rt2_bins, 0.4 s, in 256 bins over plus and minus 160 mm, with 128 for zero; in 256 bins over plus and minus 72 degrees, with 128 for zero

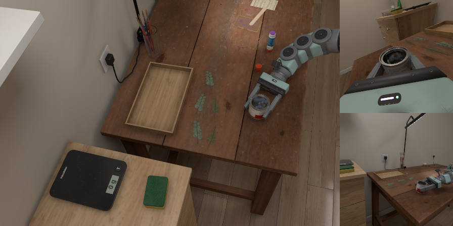R 472 141 802, 38 88 -28, 92 -39 0, 70. Camera 482 854 1898, 24 -48 -84, -95 -28 -11

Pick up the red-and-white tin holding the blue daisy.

0 179 126 166 128 128 108 121
